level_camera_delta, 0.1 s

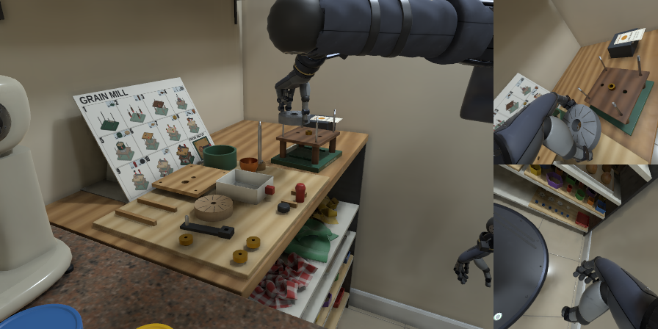R 780 820 1003, 24 93 -28, -60 37 70, 60, tips 15 9 125, 21 84 126, 4 85 125, -12 85 122, -28 87 109. L 135 222 995, 0 100 1, 46 0 -89, 82, tips 15 1 125, 24 -96 126, 6 -96 125, -10 -42 56, -22 -42 51. Camera 1308, 0 35 94, 100 1 0

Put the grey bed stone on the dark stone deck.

R500500500500500500499t500500500i500499500m500499500r500500500l500500500 L521486544500500500485t502459497i499519501m500523498r500500500l500500500
